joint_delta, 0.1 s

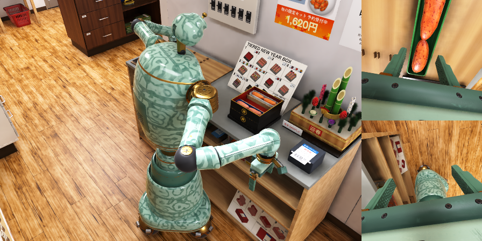R joints 105 135 -93 128 -130 114 -154, 165 -548 159, 1 0 -100, -94 -34 -1, 110. L joints 62 100 -79 89 119 -76 -63, 306 638 60, 0 -1 -100, -95 -32 0, 58. Torso joints 292. Base. Camera -406 -1123 1112, 30 70 -65, 91 -42 -4

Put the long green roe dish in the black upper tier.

L492490487493490529490500 B500500500
